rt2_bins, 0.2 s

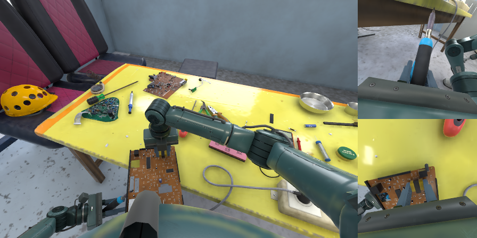R 454 -13 646, 0 1 -100, -2 -100 -1, 30. L 359 173 466, 16 -93 -34, -99 -17 -1, 26. Base. Head -10 45. Camera 110 -14 1165, 70 -12 -71, -17 -99 0

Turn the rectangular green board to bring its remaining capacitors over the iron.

0 127 122 128 129 128 99 253 128 128 128 128 128 128 254 128 128 128 128 128
